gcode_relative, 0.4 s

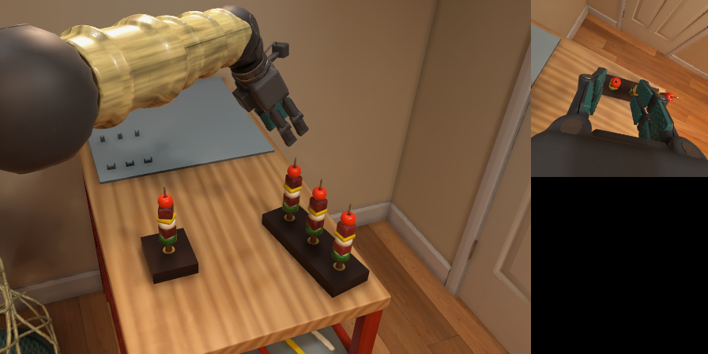R 742 -271 273, 51 7 -86, 14 -99 0, 51. Base. Camera 305 -1060 803, 37 72 -59, 91 -42 5

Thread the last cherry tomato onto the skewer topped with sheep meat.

M2
